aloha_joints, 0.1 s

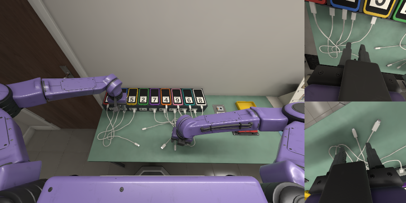R joints 87 51 62 135 -90 -84 -52, 306 -145 891, 0 -1 -100, 26 97 -1, 52. L joints 103 44 60 105 72 80 -146, 480 183 952, -1 0 -100, -1 -100 0, 22. Torso joints 834. Base. Head 0 55. Camera 122 0 1539, 57 0 -82, 0 -100 0
[1.804, 0.771, 1.041, 1.841, 1.255, 1.400, -2.546, 0.23, 1.516, 0.885, 1.075, 2.352, -1.572, -1.460, -0.911, 0.55, 0.834, 0.000, 0.000, 0.000, 0.000, 0.961]

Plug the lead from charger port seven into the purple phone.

[1.807, 0.772, 1.042, 1.843, 1.256, 1.403, -2.546, 0.23, 1.448, 0.861, 1.057, 2.337, -1.666, -1.429, -1.021, 0.55, 0.833, 0.000, 0.000, 0.000, 0.000, 0.961]
